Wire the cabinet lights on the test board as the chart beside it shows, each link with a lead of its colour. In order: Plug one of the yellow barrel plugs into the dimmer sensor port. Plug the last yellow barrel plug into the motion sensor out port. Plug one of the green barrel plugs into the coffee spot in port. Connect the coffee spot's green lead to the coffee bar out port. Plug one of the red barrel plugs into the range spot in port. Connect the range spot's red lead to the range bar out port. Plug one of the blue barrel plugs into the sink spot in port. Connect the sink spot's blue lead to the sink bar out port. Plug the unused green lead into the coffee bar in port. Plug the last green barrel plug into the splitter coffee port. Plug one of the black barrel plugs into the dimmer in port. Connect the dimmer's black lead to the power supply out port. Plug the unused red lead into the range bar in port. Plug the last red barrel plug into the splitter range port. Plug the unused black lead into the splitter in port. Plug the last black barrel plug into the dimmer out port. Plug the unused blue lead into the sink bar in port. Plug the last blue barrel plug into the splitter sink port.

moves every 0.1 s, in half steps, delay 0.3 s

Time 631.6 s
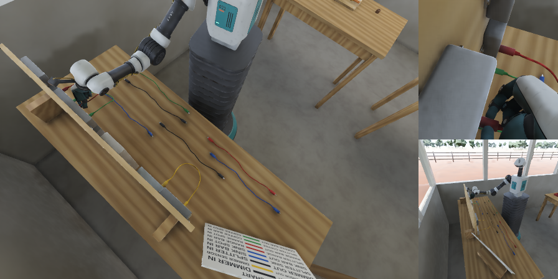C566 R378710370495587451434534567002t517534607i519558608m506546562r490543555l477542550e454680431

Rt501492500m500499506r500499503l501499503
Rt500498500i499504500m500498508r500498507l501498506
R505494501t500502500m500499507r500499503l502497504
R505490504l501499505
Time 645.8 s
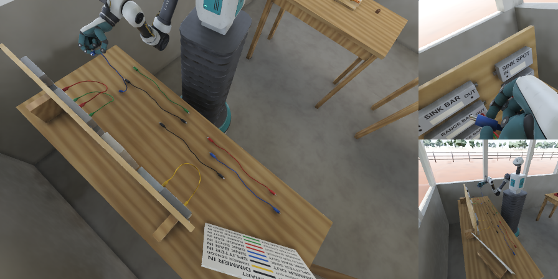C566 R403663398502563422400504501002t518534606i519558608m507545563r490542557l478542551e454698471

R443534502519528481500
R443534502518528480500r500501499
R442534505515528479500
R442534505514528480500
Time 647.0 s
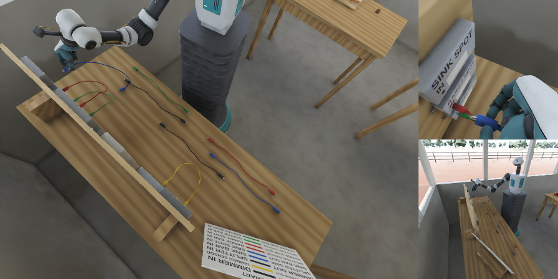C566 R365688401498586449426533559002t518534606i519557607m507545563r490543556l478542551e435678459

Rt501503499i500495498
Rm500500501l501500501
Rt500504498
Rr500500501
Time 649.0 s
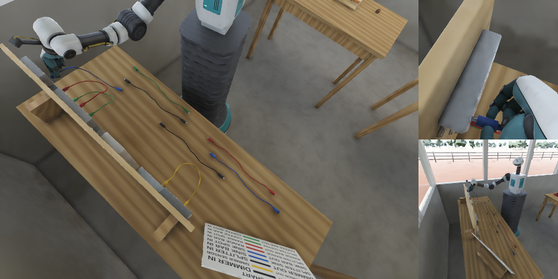C566 R355689392499588452431534564002t517534606i519557608m507545562r490543556l478542551e433662448

Rt502510495i502489494
hold
R501496495500502500500t503517491i503483489m500500501l500500501
R499494491500504500500t504522487i503478484
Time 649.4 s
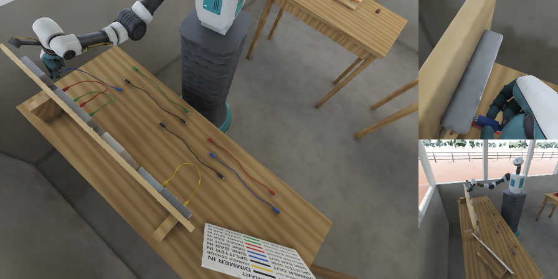C566 R355689392499588452431534564001t517534606i519557607m507545562r490543556l478542551e433662448

R499492487502506499500t504522486
R495494484503508498500t505523486
R493494481502510499500l501500500
R494494483502510499500m500500499
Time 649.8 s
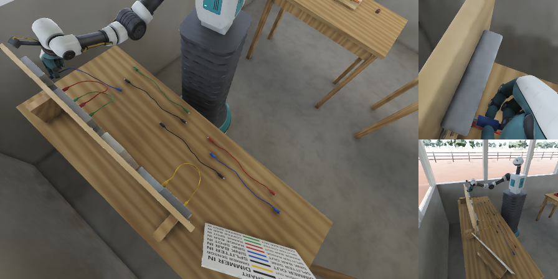C566 R354689391498588452433534566001t516535606i519557607m507545563r490543556l478542551e433660446

R495494484
R497496483500502500500
hold
hold
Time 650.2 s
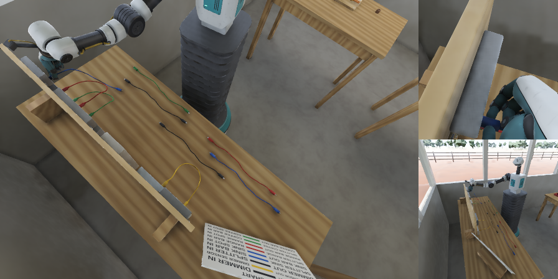C566 R353689390497589455438534571001t515536605i518557608m507545563r490543556l478542551e433653443

R496496486498498501500
R498496489497492502500
R500496496496488505500
R502496499496484505500
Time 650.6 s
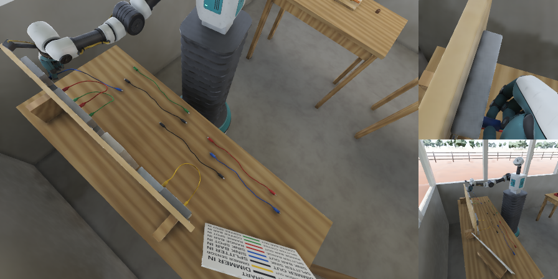C566 R353689390496589455439534572000t514536605i518557607m507545562r490543556l478542551e433652443

R504496502497486502500
R505496504497490502500
R507496503498492501500
Rt503523485
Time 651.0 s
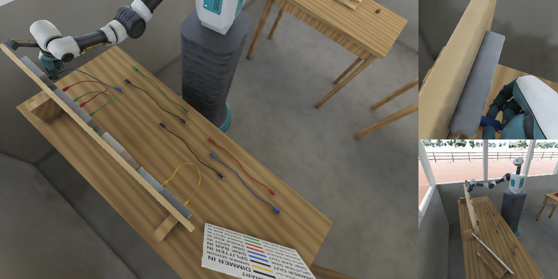C566 R354689390498588453432534566001t516535606i519557607m507545562r490543556l478542551e433660446

Rt503521487i505479486
Rt502517490i504483489l500500499
Rt502519488i504481487
Rt503523485i505478484
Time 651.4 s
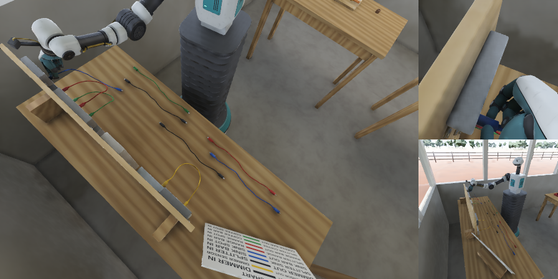C566 R354689390500588452430534562001t517535606i518557608m507545562r490543556l478542551e433662448

R503496501
R502496499t502518489i504483489
Rt500506497i501493497
R502496499t500499500i500501500
Rt500496501i500503500
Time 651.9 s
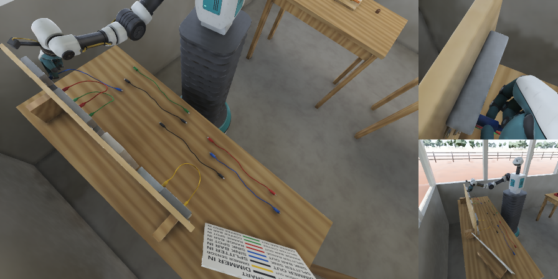C566 R354689390500588452430534562001t517535606i518557608m507545562r490543556l478542550e433661447

Rt500495501i499505500
Rt500491501i499509500m500499505r500498504l501498502
Rt500495500m500499506r500499504l501498505
Rt500498500i499504500m500500506r500498507l500499504
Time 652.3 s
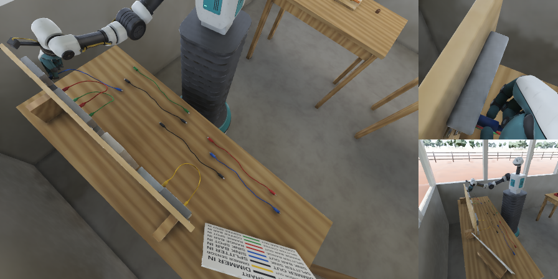C566 R354689390500588452430534562006t517531607i518560608m507545562r490543556l478542550e433661447

Rt500501499m500500506l500499506
R503490505i500499500m500500506r499500503
R503484510r500500502l501500504
R507476515r500500502
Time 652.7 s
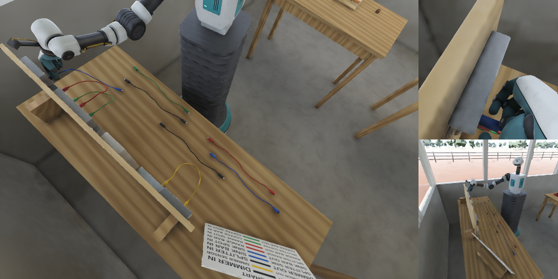C566 R354689390500587452430534562014t517527607i517567608m507544570r490541563l478540555e433661447

R514472520499498503500l500500501
R530476526500494507500r500500502
R549484531502488511500
R571494536502482515500
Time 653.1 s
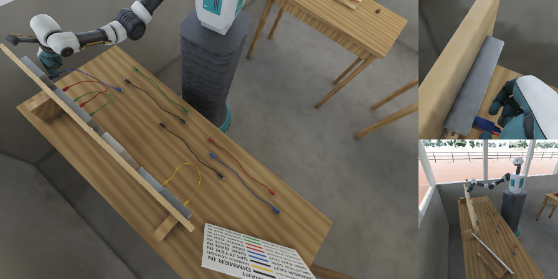C566 R355685393499587451429534562013t517527606i517567608m507544574r490541565l479539559e432663449

R586504537501480518500
R583510534501480518500
R572510527500482516500
R554506519499486510500
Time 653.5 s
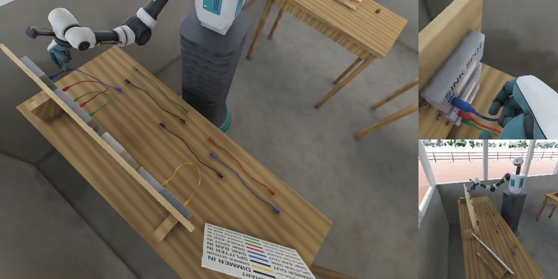C566 R368684400495587452419525553013t517527606i517567608m507544574r490541566l478539559e438680458

R533502513500490504500
R515500505
hold
hold
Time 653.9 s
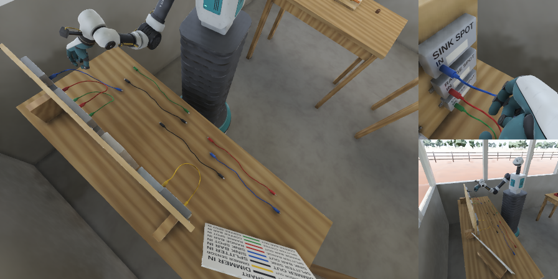C566 R379686405493587451412518544013t517527606i517567608m507544574r490541566l478539559e445690465

hold
R509504504499504503500
R517518509500510504500
R529540517503516505500
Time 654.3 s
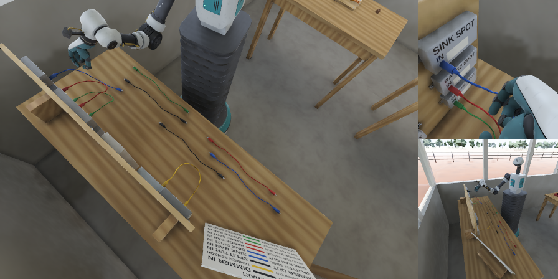C566 R380687405493587451412518544013t517527606i517567608m507544574r490541566l478539559e446691465

R538558524505524504500
R545576531506530506500
R551584534506534506500
R554588535508536505500
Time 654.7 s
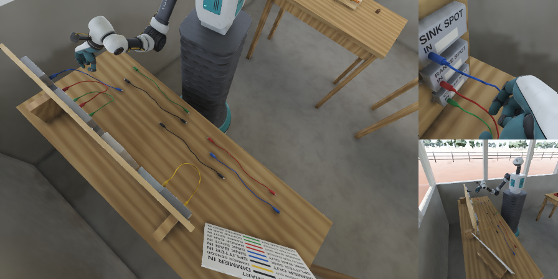C566 R384695408485588454417514554013t517527606i517567608m507544574r490541566l478539559e454696467

R554590535508538505500
R551588534509536506500
R550588533509536504500
R546582530508532502500
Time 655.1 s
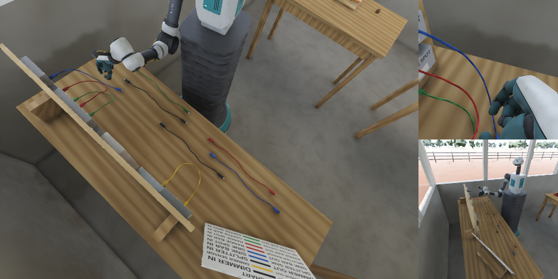C566 R395715416470589465434508575013t517527606i517567608m507544574r490541566l478539559e470703472

R540570527507528503500
R530550522505522501500
R520532514504514500500
R510512505
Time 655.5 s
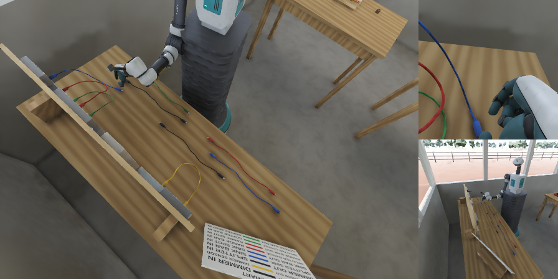C566 R404733423461589478454501589013t517527606i517567608m507544574r490541566l478539559e480706474

R505502501500502500500
hold
R502496499
hold
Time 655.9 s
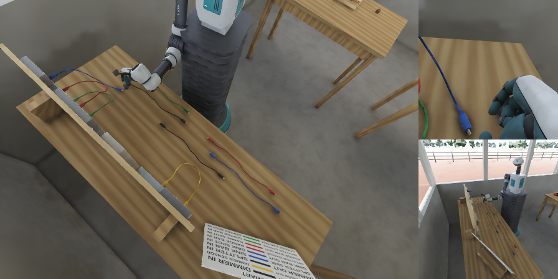C566 R406738425459590483460500592013t517527606i517567608m507544574r490541566l478539559e482706474

hold
hold
R500496500
hold
R502496499
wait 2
R501498502500496500500
R501498502500490500500
